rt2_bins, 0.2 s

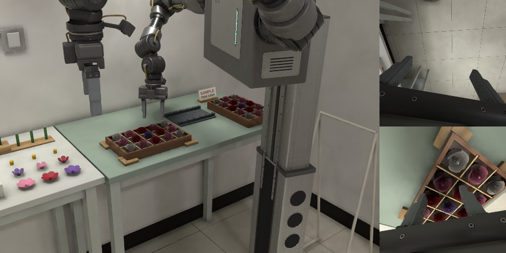R 253 -425 93, 7 13 -99, -88 48 0, 62. L 556 303 453, 0 0 -100, 0 100 0, 110. Base. Camera 627 1109 738, -30 -86 -40, -95 33 1

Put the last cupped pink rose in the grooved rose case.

0 125 121 162 118 134 129 20 128 128 128 128 128 128 0 128 128 128
